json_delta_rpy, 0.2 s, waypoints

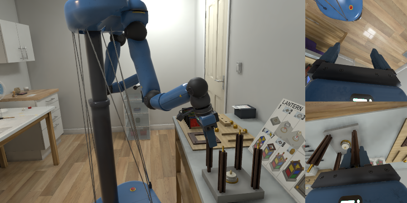R 213 -680 161, 25 -7 -97, 28 96 1, 23. L 271 244 110, 0 0 -100, 0 100 0, 94. Base. Camera -248 -1283 512, 34 91 -24, 93 -36 -5

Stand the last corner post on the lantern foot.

{"right": {"position": {"x": -0.3, "y": 0.8, "z": -4.3}, "rotation": {"roll": -0.1, "pitch": 0.0, "yaw": 0.0}, "grip": 0.00}, "left": {"position": {"x": 0.1, "y": 0.1, "z": -0.1}}, "base": {"forward": 0.1, "left": 0.0, "turn_left": 0.0}}
